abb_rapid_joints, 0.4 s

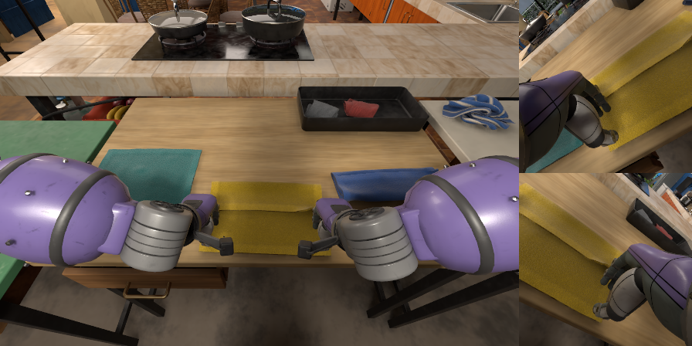R joints 114 47 -124 138 -156 78 -69, 390 -130 850, 0 0 -100, 100 -4 0, 33, tips 15 23 124, 21 71 125, 4 71 125, -12 71 122. L joints 111 45 -119 136 24 -78 106, 399 107 850, 0 0 -100, -100 3 0, 32, tips 15 -23 125, 21 -70 125, 4 -70 125, -12 -71 121. Torso joints 427. Base. Head 0 49. Camera 166 0 1306, 66 0 -75, 0 -100 0
T_ROB_R: MoveAbsJ [114.5,46.9,-124.5,138.5,-156.3,78.4,-69.2], vmax, fine, tool0;
T_ROB_R: g_MoveTo 32.5;
T_ROB_R: Set_thumb [14.9,23.2,124.2];
T_ROB_R: Set_index [20.6,70.7,125.2];
T_ROB_R: Set_middle [4.0,70.8,125.5];
T_ROB_R: Set_ring [-12.3,70.8,121.9];
T_ROB_L: MoveAbsJ [111.1,44.6,-119.3,136.1,24.5,-77.8,105.9], vmax, fine, tool0;
T_ROB_L: g_MoveTo 32.3;
T_ROB_L: Set_thumb [15.1,-23.0,124.5];
T_ROB_L: Set_index [21.3,-70.3,124.9];
T_ROB_L: Set_middle [3.9,-70.3,125.0];
T_ROB_L: Set_ring [-12.4,-70.6,121.1];
Set_torso [426.5];
Set_base [0.0,0.0,0.0];
Set_head [0.1,48.7];

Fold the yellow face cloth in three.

T_ROB_R: MoveAbsJ [111.5,46.3,-125.6,136.3,-159.8,77.5,-68.2], vmax, fine, tool0;
T_ROB_R: g_MoveTo 31.4;
T_ROB_R: Set_thumb [14.8,23.3,124.2];
T_ROB_R: Set_index [20.6,69.6,125.1];
T_ROB_R: Set_middle [4.0,69.8,125.5];
T_ROB_R: Set_ring [-12.2,71.0,121.9];
T_ROB_L: MoveAbsJ [108.2,43.5,-120.0,133.4,22.2,-77.0,106.2], vmax, fine, tool0;
T_ROB_L: g_MoveTo 31.6;
T_ROB_L: Set_thumb [15.2,-23.1,124.4];
T_ROB_L: Set_index [21.2,-71.2,125.0];
T_ROB_L: Set_middle [4.4,-71.2,125.3];
T_ROB_L: Set_ring [-12.4,-70.7,121.1];
Set_base [0.0,-0.2,0.0];
